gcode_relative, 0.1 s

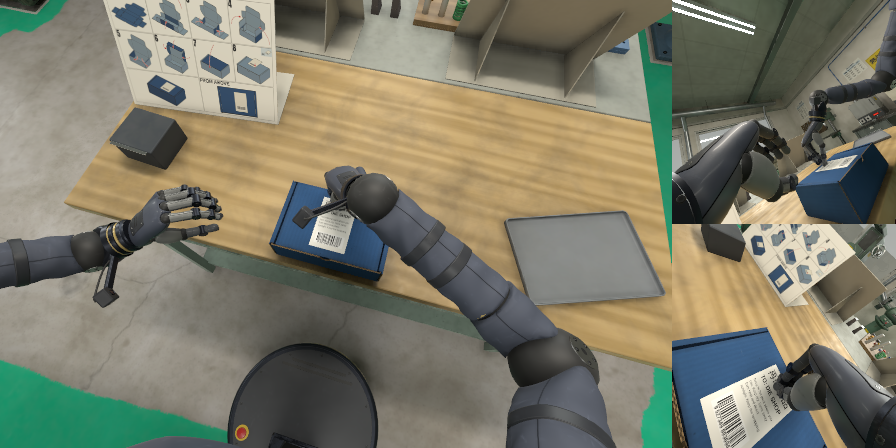R 534 19 939, -2 -1 -100, 82 58 -3, 0, tips 13 45 123, 21 48 125, 4 51 124, -13 51 122, -27 53 109. L 408 228 1002, 47 -75 -46, -34 33 -88, 30, tips 15 -24 125, 21 -70 125, 4 -70 125, -13 -70 122, -27 -72 109. Base. Camera 254 -60 1527, 37 11 -92, 28 -96 -1

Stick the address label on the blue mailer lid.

T1 G91 G1 X-0.5 Y-1.5 Z6.8
T1 M100 (index) 0.1 2.1 0.6
T1 M100 (middle) -0.1 2.2 0.2
T1 M100 (ring) 0.0 2.8 0.5
T1 M100 (little) -0.8 2.2 0.6
T2 G91 G1 X0.0 Y0.0 Z0.0 A0.0 B0.0 C0.0 S30.3
